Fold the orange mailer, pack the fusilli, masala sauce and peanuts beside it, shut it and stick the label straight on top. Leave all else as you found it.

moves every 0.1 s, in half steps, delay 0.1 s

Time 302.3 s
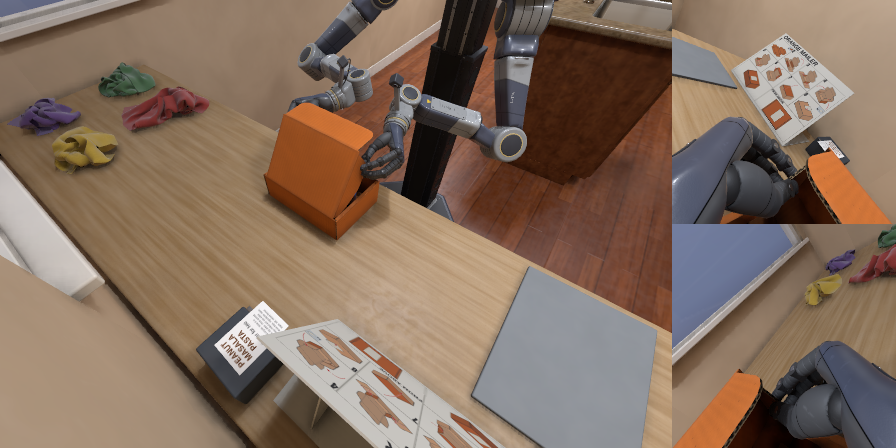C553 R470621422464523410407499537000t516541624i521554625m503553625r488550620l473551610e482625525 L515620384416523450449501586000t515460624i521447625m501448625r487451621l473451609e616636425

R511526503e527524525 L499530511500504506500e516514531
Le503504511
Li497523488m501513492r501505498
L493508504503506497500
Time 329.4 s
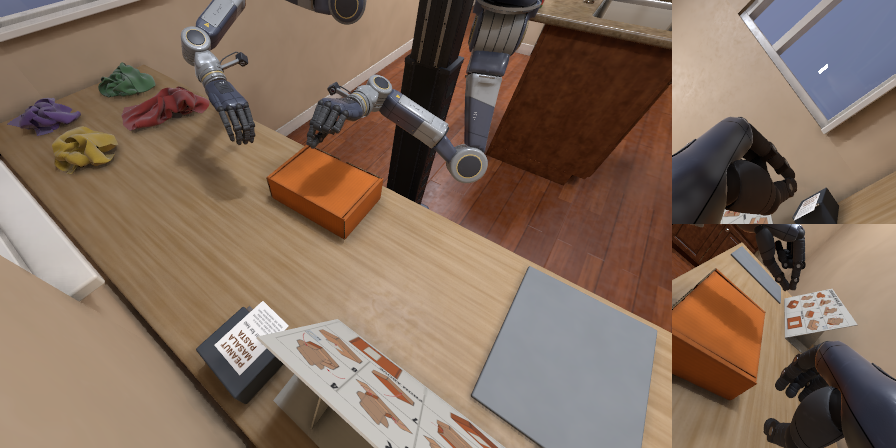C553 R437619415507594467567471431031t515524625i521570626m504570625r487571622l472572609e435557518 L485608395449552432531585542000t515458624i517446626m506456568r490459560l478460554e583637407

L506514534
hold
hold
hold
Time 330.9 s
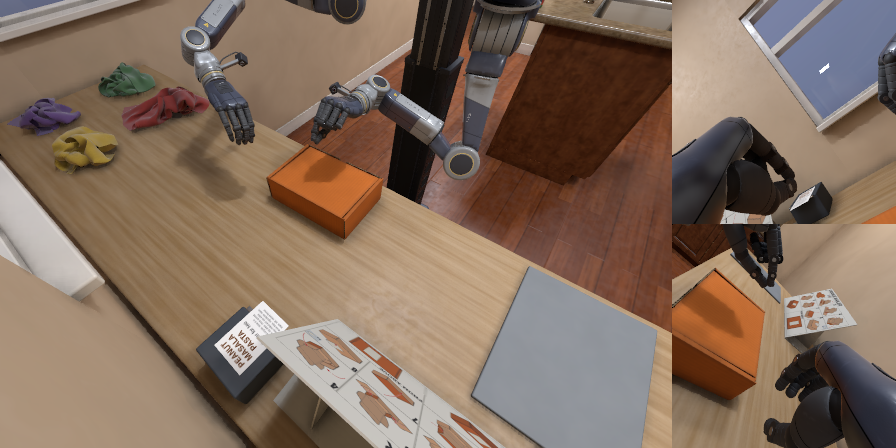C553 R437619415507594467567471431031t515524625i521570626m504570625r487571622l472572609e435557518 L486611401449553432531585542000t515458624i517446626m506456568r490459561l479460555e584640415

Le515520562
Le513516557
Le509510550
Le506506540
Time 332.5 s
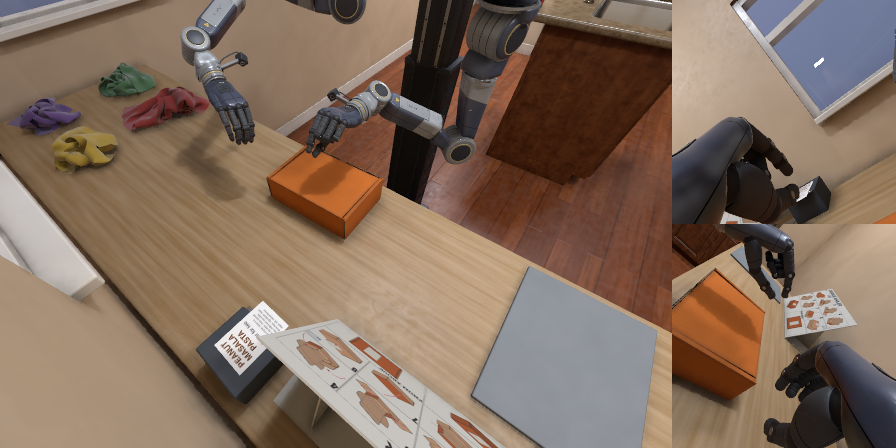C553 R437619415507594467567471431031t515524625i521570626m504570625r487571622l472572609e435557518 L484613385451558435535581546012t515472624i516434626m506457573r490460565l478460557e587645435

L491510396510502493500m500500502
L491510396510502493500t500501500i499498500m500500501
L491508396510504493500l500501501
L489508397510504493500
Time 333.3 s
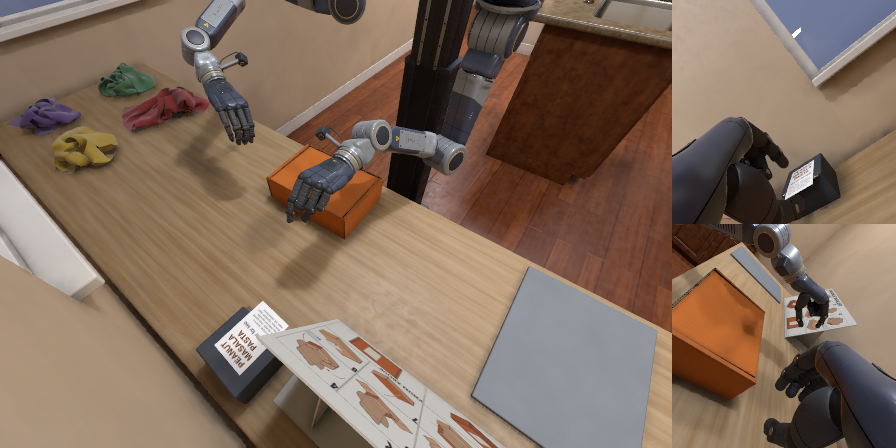C553 R437619415507594467567471431031t515524624i521570626m504570625r487571622l472572609e435557518 L478619340457574448547568557020t515477624i515428626m506457574r490460566l478461559e572638415

L489510397512502492500t500499500
L490514399506502494500
L491520400501502498500
L492532419494502506500
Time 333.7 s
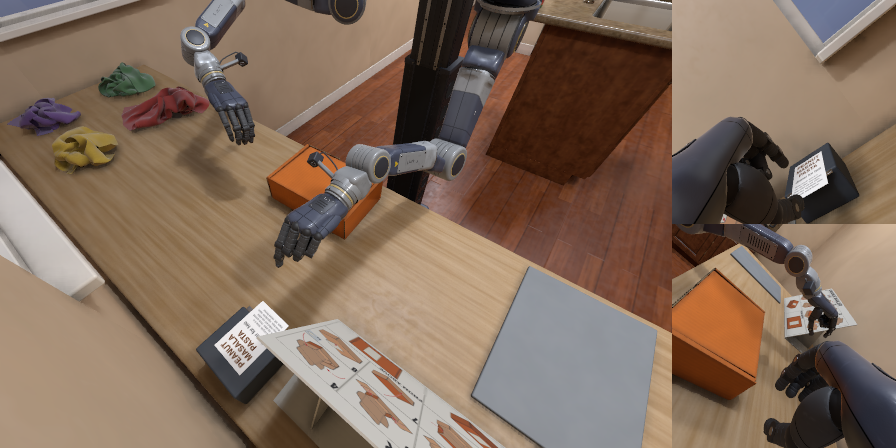C553 R437619415507594467567471431031t515524625i521570626m504570625r487571622l472572609e435557518 L476622320460578453551562560019t515476624i515428626m506457574r490460566l478461559e568631404

L493544448484500515500
L494552473475500520500
L495552489472500523500
L492550488475500520500
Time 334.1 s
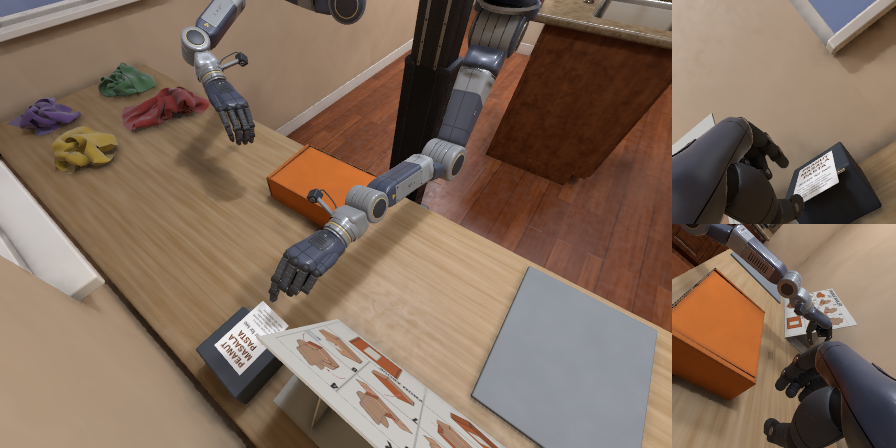C553 R437619415507594467567471431031t515524625i521570626m504570625r487571622l472572609e435557518 L473632309450564441541577549019t515476624i515428626m506457574r490460566l478461559e565631405

L482546481480502517500
R502500499 L473532475486500510500
L473518473
L481506479499500502500
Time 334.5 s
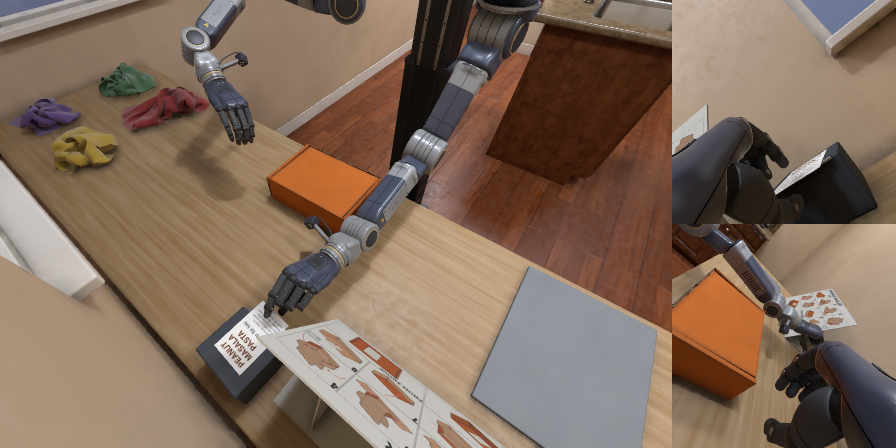C553 R437619415507594467567471431031t515524625i521570626m504570625r487571622l472572609e435557518 L467640303445553436535585540019t515476624i515428626m506457574r490460566l478461559e553625406

L497500489
hold
hold
hold
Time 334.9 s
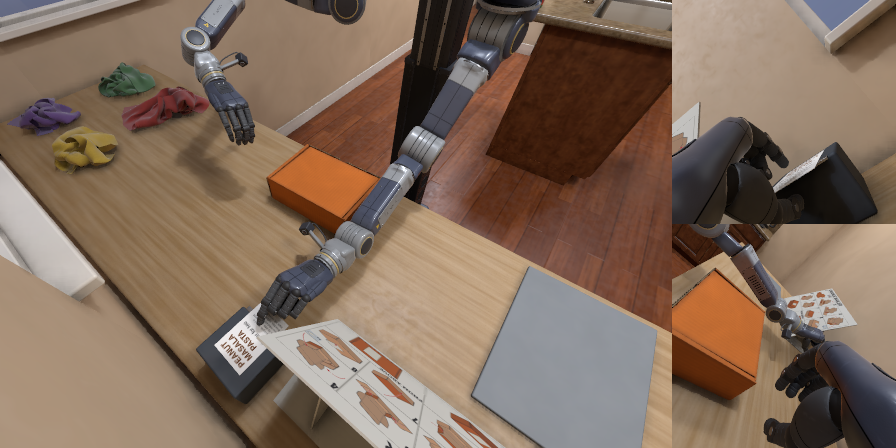C553 R437619415507594467567471431031t515524625i521570626m504570625r487571622l472572609e435557518 L466640302444553436535585540019t515476624i515428626m506457574r490460566l478461559e552623404

hold
Lt500496500i500505500
Lt500495500i500506500
Li500506500
Lt500496500i500506500
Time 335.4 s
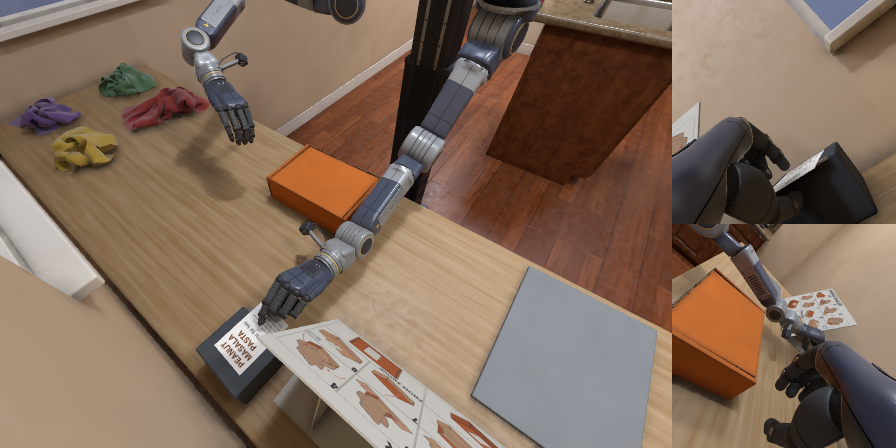C553 R437619415507594467567471431031t515524625i521570626m504570625r487571622l472572609e435557518 L466640302444553436535585540012t515472624i515434626m506457574r490460566l478461559e552623404

Lt500496500i501506500
Lt500496500i501506500
Lt500496500i501506500
Lt500496500i501506500
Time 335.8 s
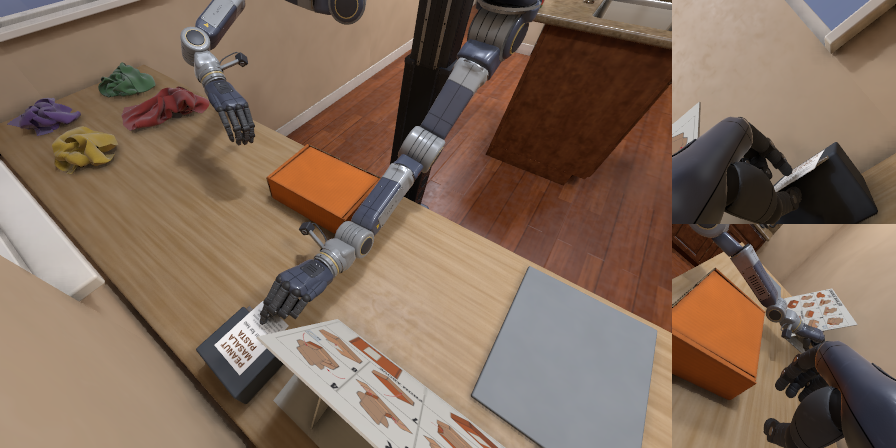C553 R437619415507594467567471431031t515524625i521570626m504570625r487571622l472572609e435557518 L466640302444553436535585540004t515467624i516441626m506456574r490460566l478461559e552623404

Lt500496500i501506500
Lt500496500i501506499
Lt500496500i500505499
Lt500499500
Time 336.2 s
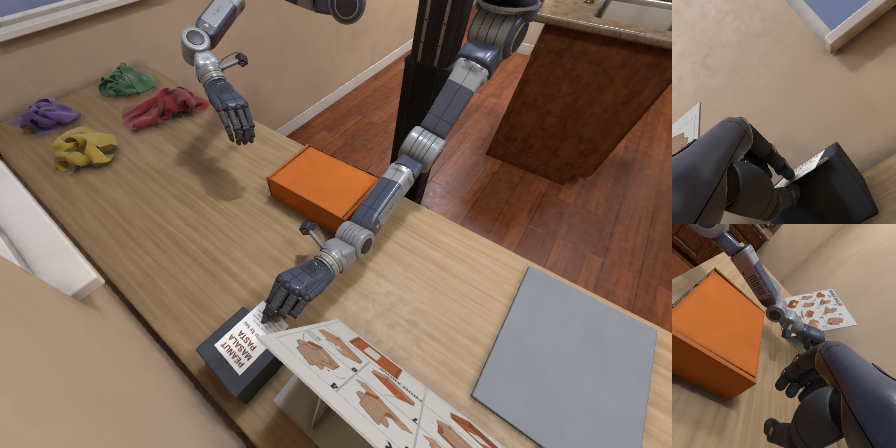C553 R437619415507594467567471431031t515524625i521570626m504570625r487571622l472572609e435557518 L466640302444553436535585540000t515464625i517445626m506456574r490460566l478461559e552623404

Lt501485494i503519492m500500498r500499499l501500499
Lt504470486i507534482m500500497r500500497l501500497
Lt506462478i510542472m500500497
Lt505465479m500500497r500500497
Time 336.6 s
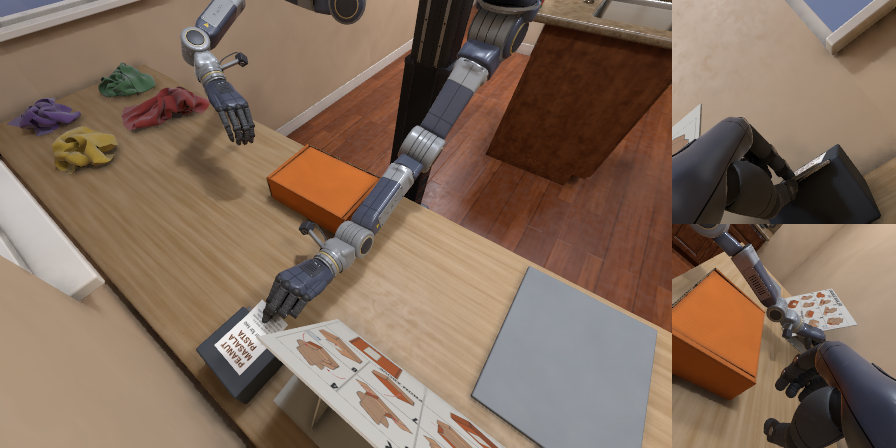C553 R437619415507594467567471431031t515524625i521570626m504570625r487571622l472572609e435557518 L466639302444552436534585540000t516459623i517449626m506456572r490460563l479461557e552623404

Lt505465479m500500497r500500497l501499498
Lt505466480i510541472m500500497l501499498
Lm500500497r500500497l500499498
L505506503m500500497l500500498
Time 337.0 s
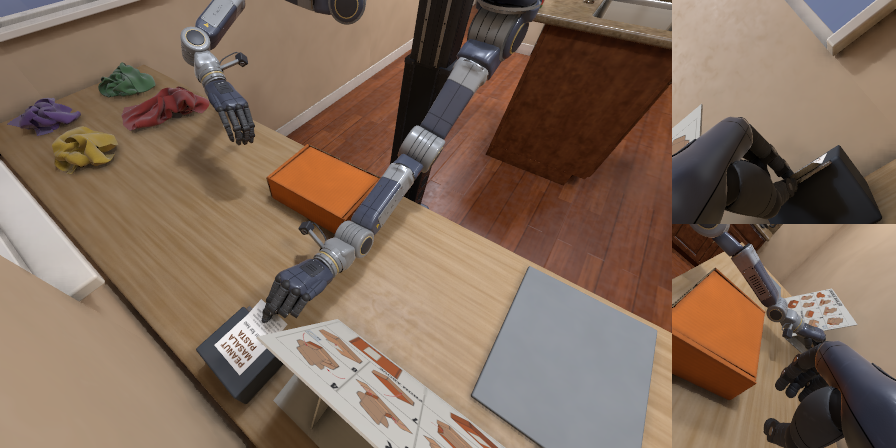C553 R437619415507594467567471431031t515524625i521570626m504570625r487571622l472572609e435557518 L466639302444552436534585540000t516458623i517448626m506456568r490460560l479460554e552623403

L509494508m500500497r500499497l500500498
L512480513
L515466516m500500497r500499498l500499498
L517456516t505469481i510542471m500499498r500499498
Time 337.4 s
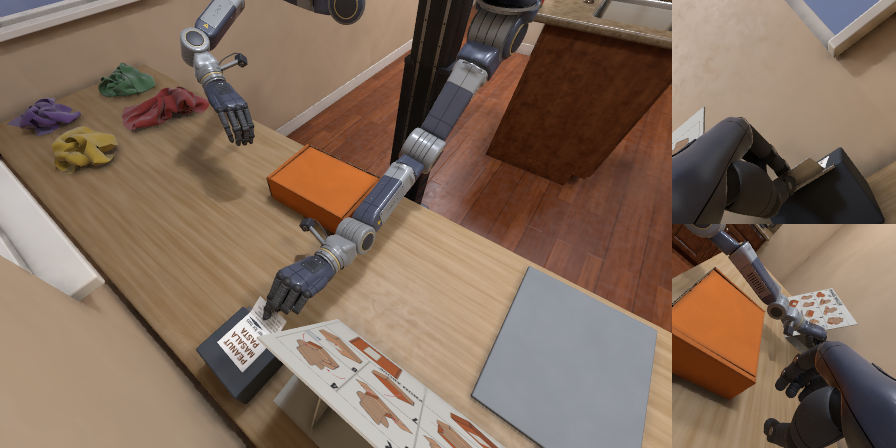C553 R437619415507594467567471431031t515524625i521570626m504570625r487571622l472572609e435557518 L467635303444553436535585540000t515456622i517448626m506456565r490459558l479459552e554626406

L517446514
L515442514
L515438516t505469482m500499499r499498499
L515436516
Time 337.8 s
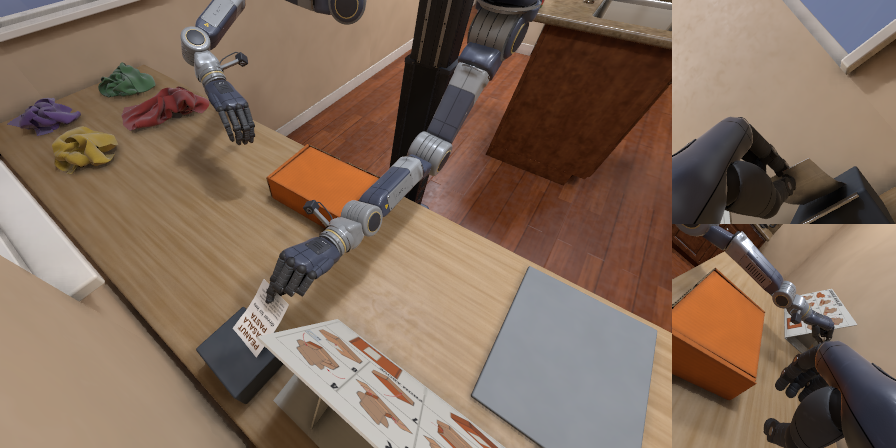C553 R437619415507594467567471431031t515524625i521570626m504570625r487571622l472572609e435557518 L470623307445553436535585540000t515456622i517448626m506455563r490458556l478459551e560630406

L515440516
L515446514
L511468509
hold
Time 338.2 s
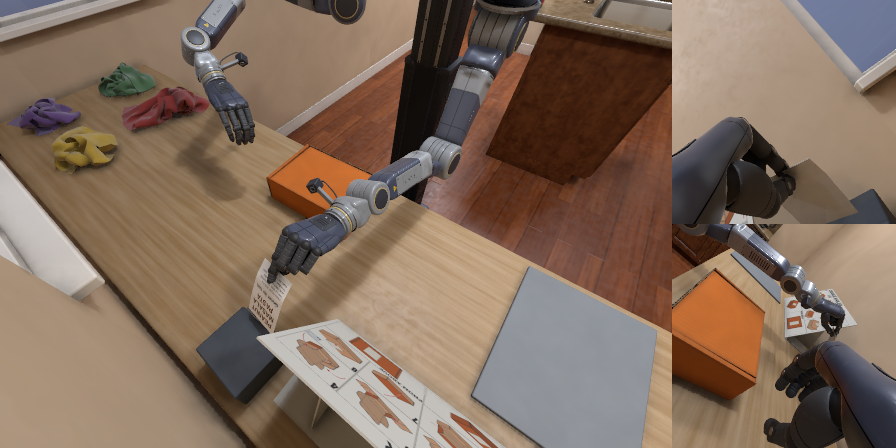C553 R437619415507594467567471431031t515524625i521570626m504570625r487571622l472572609e435557518 L473613309445553436534585540000t515456622i517448626m506455562r490457556l478459551e565630403

hold
L502498499
hold
L502498501
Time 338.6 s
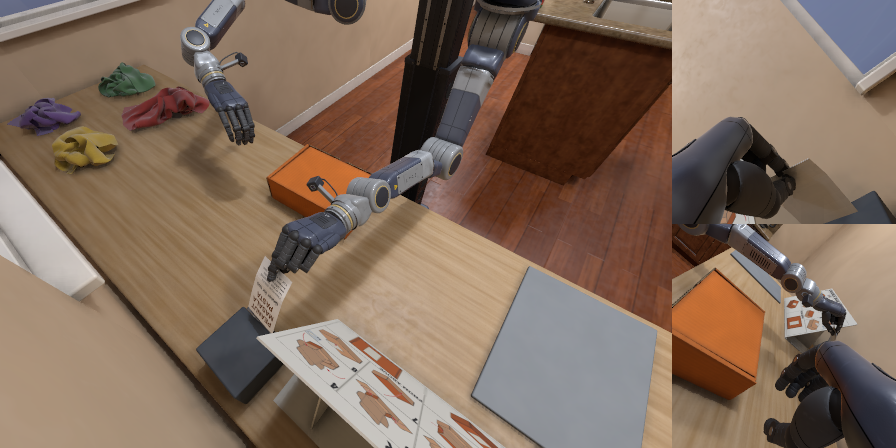C553 R437619415507594467567471431031t515524625i521570626m504570625r487571622l472572609e435557518 L473613309444553436535585540000t515456622i517448626m506455562r490457556l478459551e565630403

L505490517
L510476545
L511464572500498500500e498524547
L514460588
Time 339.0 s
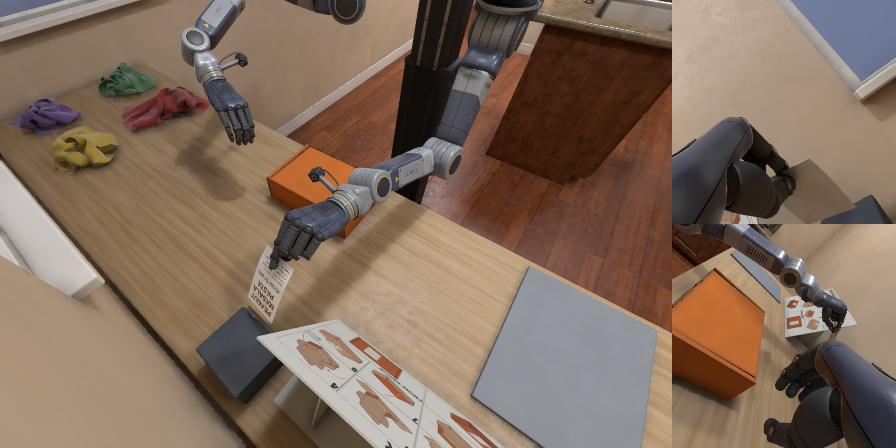C553 R437619415507594467567471431031t515524625i521570626m504570625r487571622l472572609e435557518 L474608318445553436534585541000t515456622i517448626m506455562r490457556l478459551e566633409

L514462594498498501500t505470483
L515466596498496501500
L516474600
L516482602
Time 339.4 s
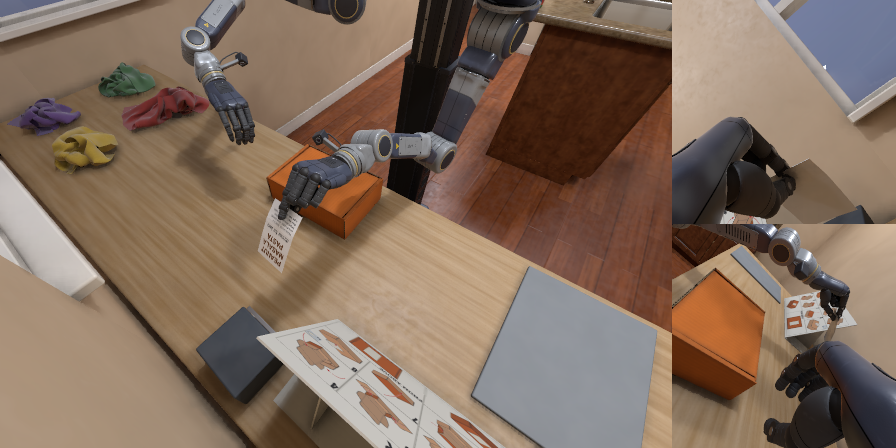C553 R437619415507594467567471431031t515524625i521570626m504570625r487571622l472572609e435557518 L477601340446552434533585540000t515456622i517448626m506455562r490457556l478459551e568639421

L516490602502498499500
L516496602500496500500
L516500602
L515504604500498500500
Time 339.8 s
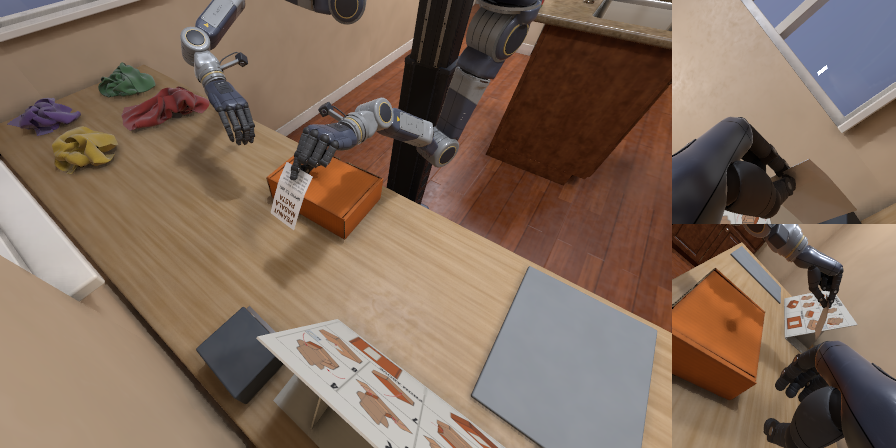C553 R437619415507594467567471431031t515524625i521570626m504570625r487571622l472572609e435557518 L480600362447552433533585541000t515456622i517448626m506455562r490457556l478459551e574643432

L514510602
L514520600500498500500
L514528600500496500500
L513536598
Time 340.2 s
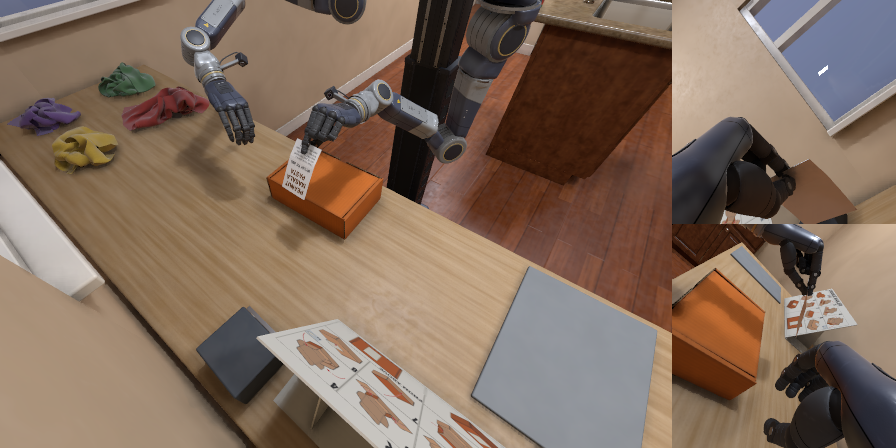C553 R437619415507594467567471431031t515524625i521570626m504570625r487571622l472572609e435557518 L483604384448552432532585542000t515456622i517448626m506455562r490457556l478459551e583645438

L513536590
L511532576500498500500
L507524552i510543470
L503512524
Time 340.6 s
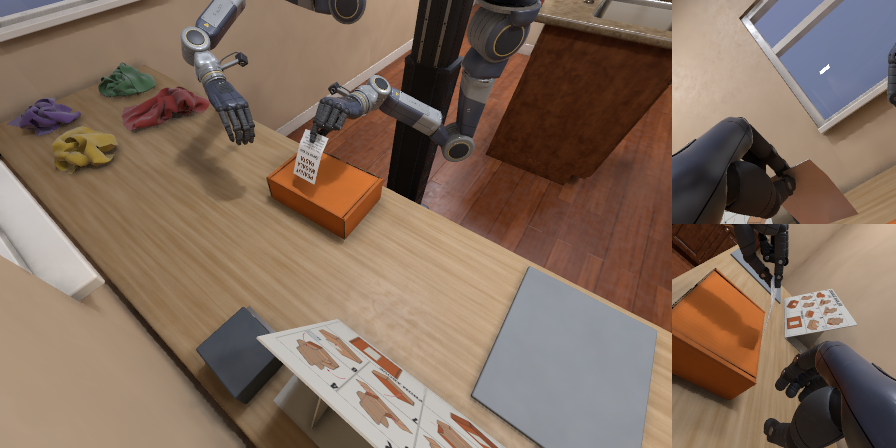C553 R437619415507594467567471431031t515524625i521570626m504570625r487571622l472572609e435557518 L486610399449552432531585542000t515456622i517448626m506455562r490457556l478459551e589645439

hold
hold
hold
L497522497507490508500
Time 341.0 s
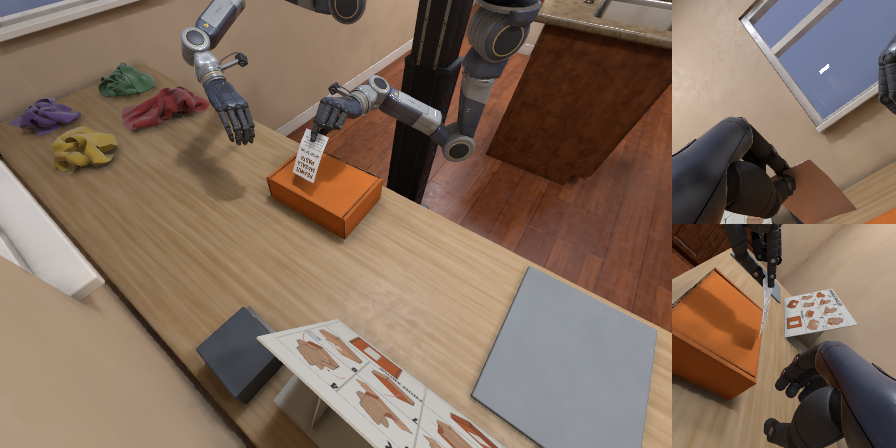C553 R437619415507594467567471431031t515524625i521570626m504570625r487571622l472572609e435557518 L486611400449552432531585542000t515456622i517448626m506455562r490457556l478459551e589645439

L494544494511480515500
L495544497508484512500
R506498498 L499532498504494505500
R526500488505500503500 L504516499502498501500
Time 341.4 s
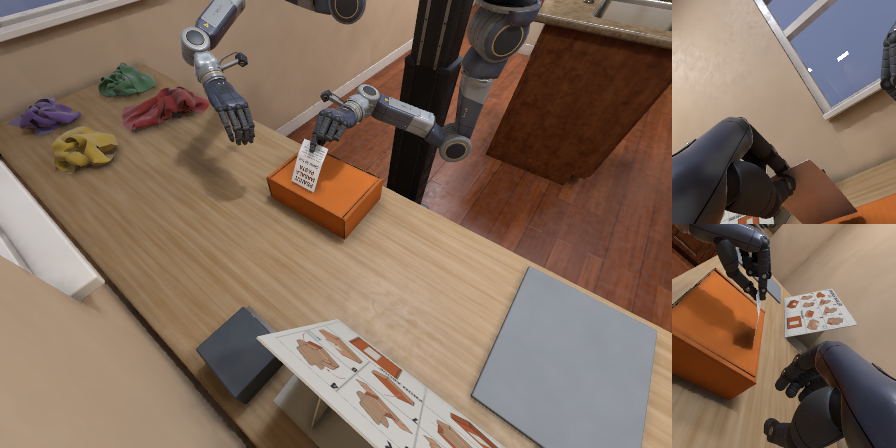C553 R437619415507594467567471431031t515524625i521570626m504570625r487571622l472572609e435557518 L484620400452552430520585549000t515456622i517448626m506455562r490457556l478459551e587645439

R551504474511498503500e499484469 L506506500t506471483
R572506461516498504500e497492455 L508508506497500503500
R585508455518500505500e496502445 L512514513493500504500
R590508452520500504500e499498434 L513518517492500507500
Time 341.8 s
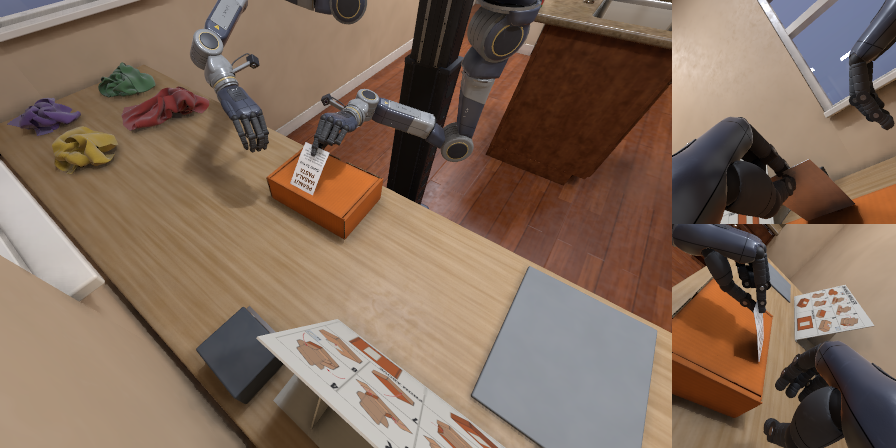C553 R451621407505597478568481429031t515524625i521570626m504570625r487571622l472572609e434555508 L485622401452550428518586548000t515456622i517448626m506455562r490457556l478459551e590645439

R590506452520500504500e504490424 L514520519492500507500
R590508452519500507500e513478412 L513524517492500507500
R590510454518500505500 L513524515490500507500
R581520458516500504500 L512522511492500507500
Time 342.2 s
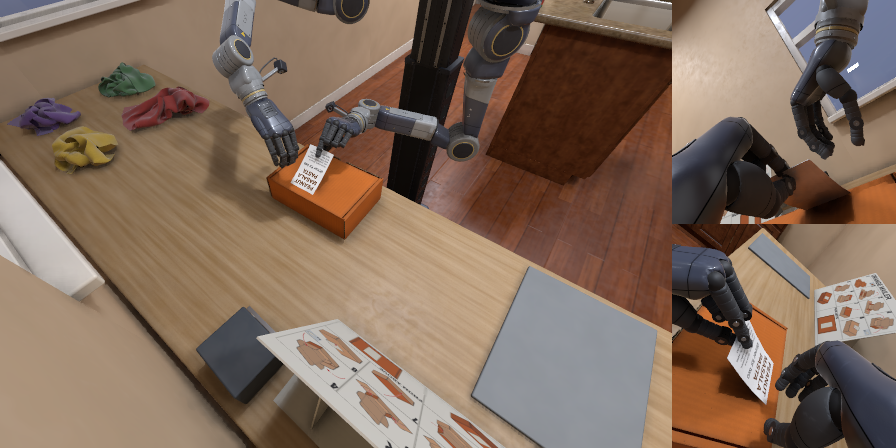C553 R470623397502600493569494427031t515524625i521570626m504570625r487571622l472572609e437550490 L488627404449542425513590542000t515456622i517448626m506455562r490457556l478459551e594645439

R565532466514500504500 L511520509494500506500
R538544480 L507518508495500504500
R513550494502500501500 L504512507496500501500
R503544503 L502506506498500501500
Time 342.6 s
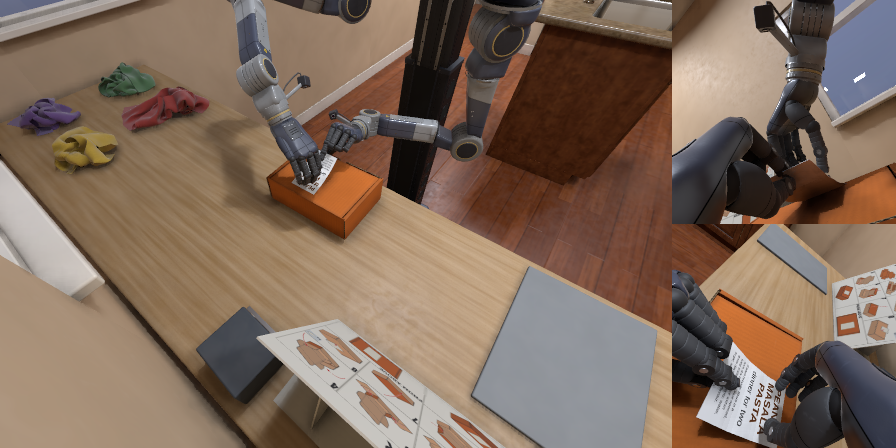C553 R479633392500600500569500427031t515524624i521570626m504570625r487571622l472572609e440552478 L489630406448538424511592538000t515456622i517448626m506455562r490457556l478459551e596645439

R501532504
R501516502
R501508502
L502498499
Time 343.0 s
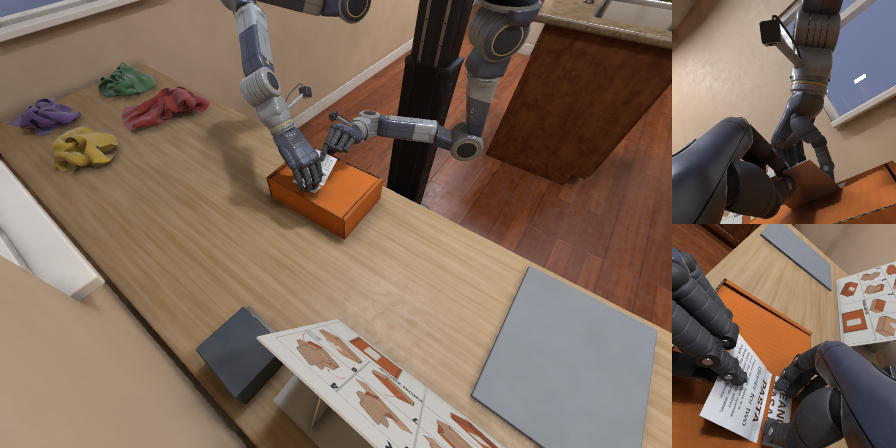C553 R479636392500600500569500427031t515523624i521569625m504569625r487571622l472572609e440554477 L489631406448537423510592538000t515456622i517449626m506455562r490457556l478459551e596645439

Ri500501500
Lt504478489i507535479
Rt500501500m500502501 L502496499t501492497i502513495
L501494498t500501500i500499500
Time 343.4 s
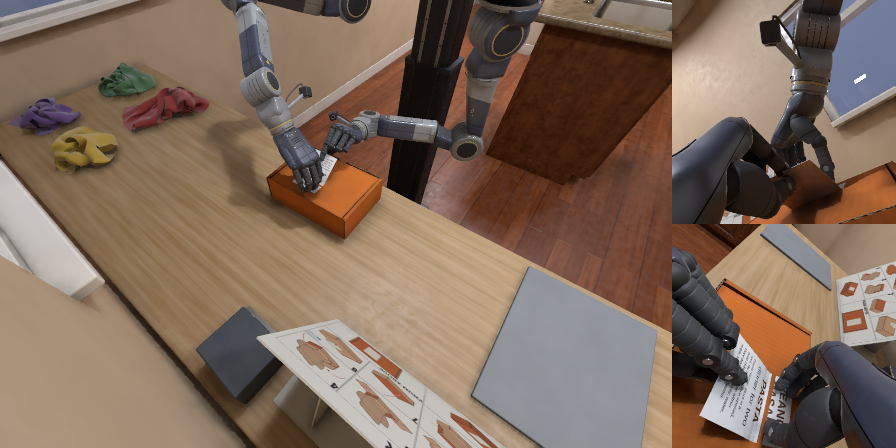C553 R479636392500600500569500427031t515523624i521569625m504569625r487571622l472572609e440554477 L489631406448537423510592538000t515457622i517449625m506455562r490457556l478459551e596645440

L501494498t500501500i500497500
L503494497t500503500i500497500
Rt499501500 L503492497t500504500i499496500
Ri500501500m499503501 L501492498t500514501i499486500m500501505r500502504l500500503
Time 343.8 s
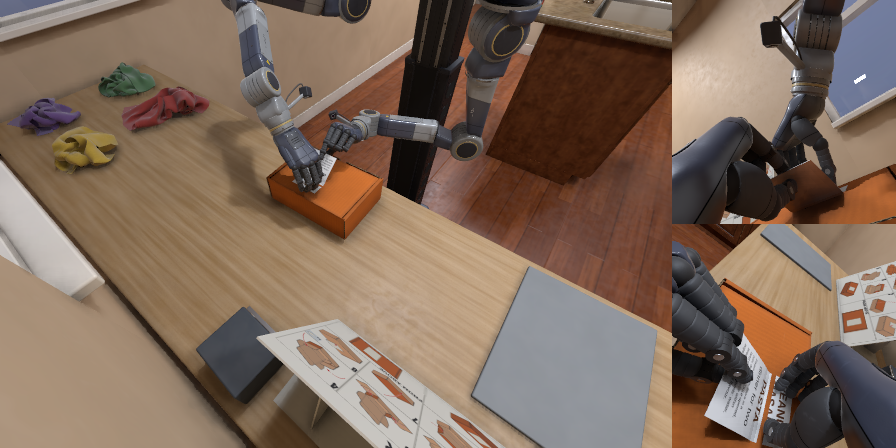C553 R479636392500600500569500427031t515523624i521569625m504569625r487571622l472572609e440554477 L489629405447537424510592538000t516461623i516445626m506455562r490457556l478459551e596645440

L501494498t499520501i498485500m500502507r500501504l500501503
Rt499502500 L501496498t500521501i499488500m500503506r500502507l501502506
Ri501501500m500503501 L501496498t500516500m500501505r500500504
L499494498t501510500m500499504r500500503l500500503
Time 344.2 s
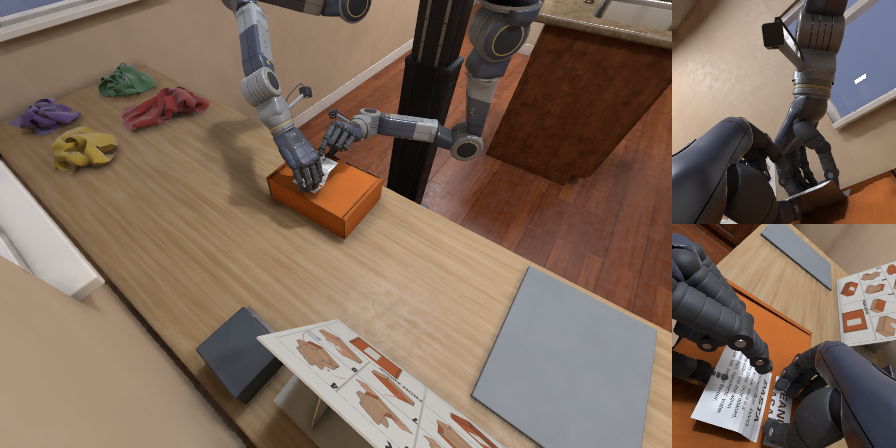C553 R479636392500600500569500427031t515524625i521570625m504570625r487571622l472572609e440554477 L489628405448537423510592538024t514483624i515431626m506457570r490459562l479461557e596645440

L499494498t501505500m500499504r500500502l500500502
Ri500501500 L501494498t501501501r500500502
L502496499t501497501m500500502
L502498501t500490501r500500501l501500501
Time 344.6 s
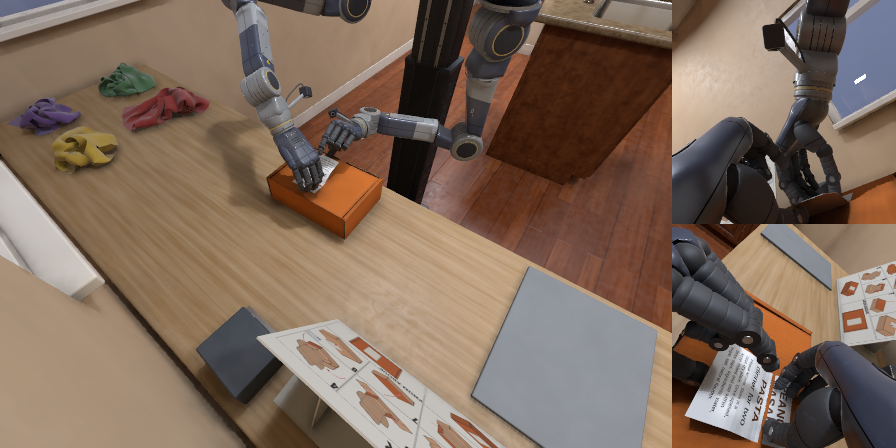C553 R479636392500600500569500427032t515524625i522571625m504570625r487571622l472572609e440554477 L489627404448537423510592538029t515487624i515430626m506457574r490459565l478461559e596645440

Ri499499500 L507500510t500490500r500501501
L513502517
L519502521r500501501
L520500523
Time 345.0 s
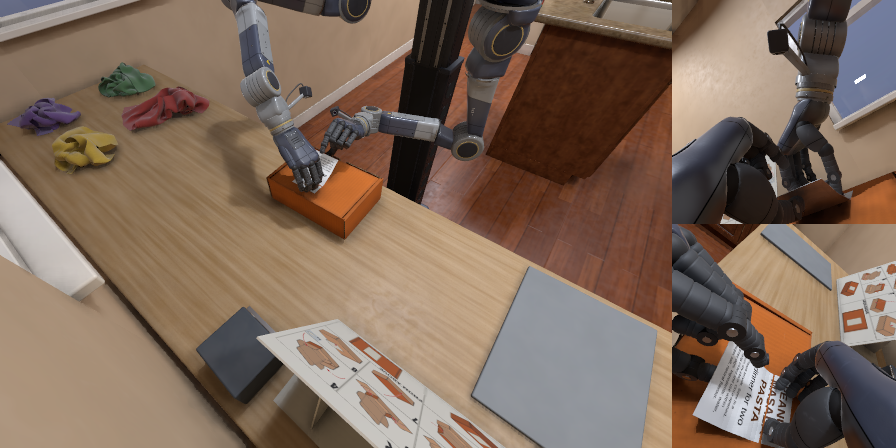C553 R479636392500600500569500427031t515524625i521570625m504570625r487571622l472572609e440553477 L491627408448537423510592538019t515477624i515430626m506457574r490460566l479461559e597645439

Rt499501499 L521496527t500499500
L528492531
Rm500503502 L548478527
Rt500501500i500500501 L570462518
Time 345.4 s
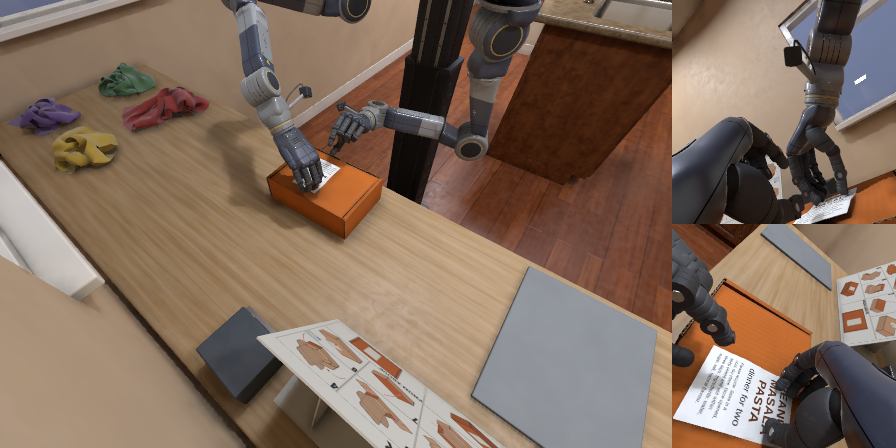C553 R479636392500600500569500427030t515524624i521570625m504569625r487571622l472572609e440554477 L498625414448537423510592538019t515477624i515430626m506457574r490460566l479461559e602644439

Rm500503501 L585452497
Rt501504500i500498500m500500501 L590452479
Rt500499501i500501500m500501501 L580458474
L563466479
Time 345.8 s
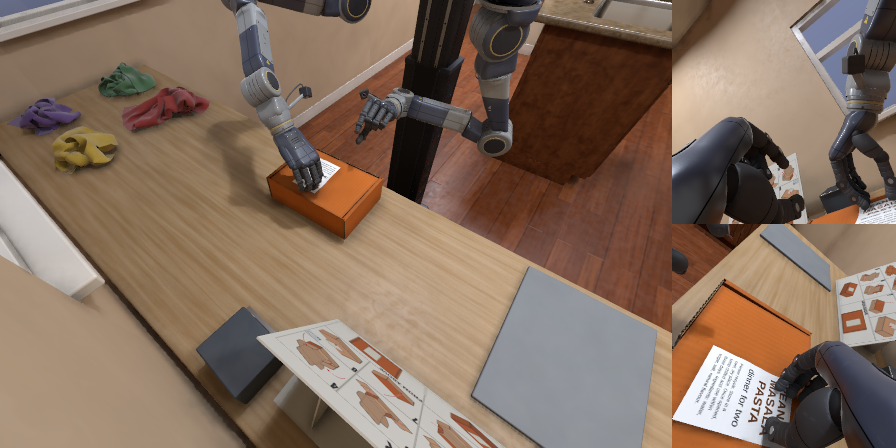C553 R479636392500600499569499427027t515526624i521568625m504568625r487571622l472572609e440554477 L516615411447538424511592538019t515477624i515430626m506457574r490460566l479461559e620639439

Rm500502500 L534480490
Rt500497500 L510494499
Rt500496500i500502500m500503500
Rm500502501 L498500501498500501500
